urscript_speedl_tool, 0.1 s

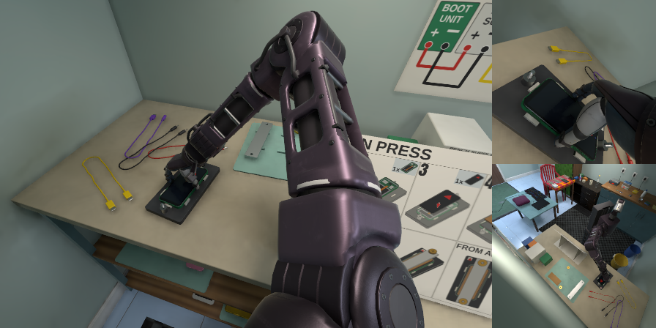R -179 481 421, 0 100 3, -93 -2 37, 75, tips 12 -4 105, 20 84 105, 6 84 106, -8 34 52, -18 34 47. Base. Head -53 44. Camera 1364, 0 70 72, 100 0 0

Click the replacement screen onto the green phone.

speedl(in_tool([0.000, 0.000, 0.000, 0.00, 0.00, 0.00]), a=5)
rq_move(15)
set_thumb([0.000, 0.000, 0.000])
set_index([0.000, 0.000, 0.000])
set_middle([0.000, 0.000, 0.000])
set_ring([0.001, 0.001, 0.016])
set_little([0.000, 0.000, 0.000])
set_base([0.000, 0.000, 0.00])
set_head([0.00, 0.00])
